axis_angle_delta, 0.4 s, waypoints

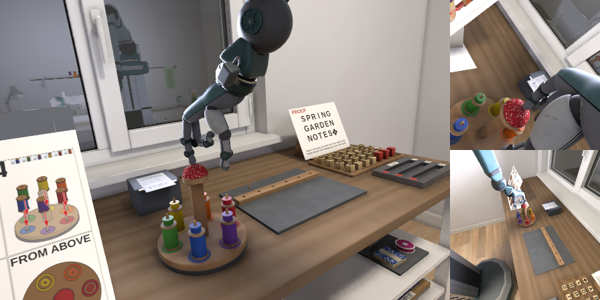R 520 260 186, 1 1 -100, 89 46 2, 39, tips 15 10 124, 15 85 125, 6 43 74. Base. Camera 97 427 323, 87 -42 -26, -45 -89 -9

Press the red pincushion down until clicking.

position: -0.3 -0.2 -0.8; rotation: -0.60 0.80 0.02 1.0; gripper: 3.8; thumb: 0.0 0.0 0.0; index: 0.1 -0.2 0.0; middle: 0.0 0.0 0.0
base: 0.0 0.0 0.0
